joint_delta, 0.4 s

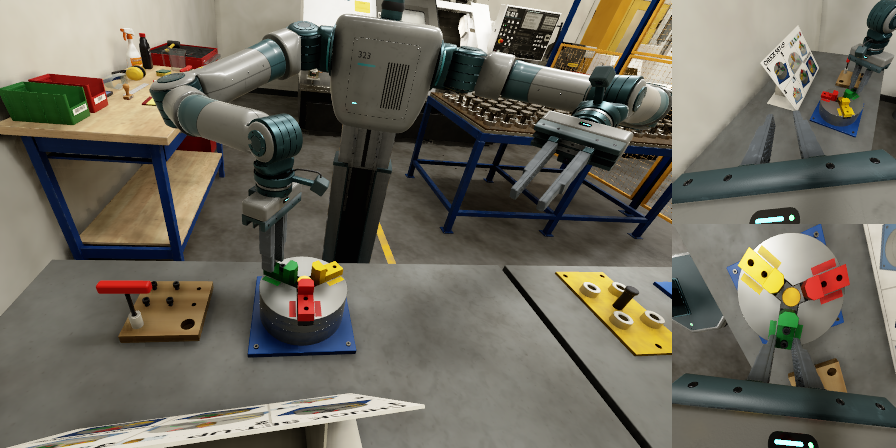R joints 73 32 -75 92 -104 96 -16, 649 -177 121, 0 0 -100, 95 -30 0, 27. L joints 87 69 -80 119 -97 40 10, 658 247 353, 61 -57 -54, -68 -73 -1, 32. Torso joints 823. Base. Camera 1147 -49 567, -83 -2 -56, -10 99 12

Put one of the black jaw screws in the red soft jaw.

R508501504504507509503501 B500500500
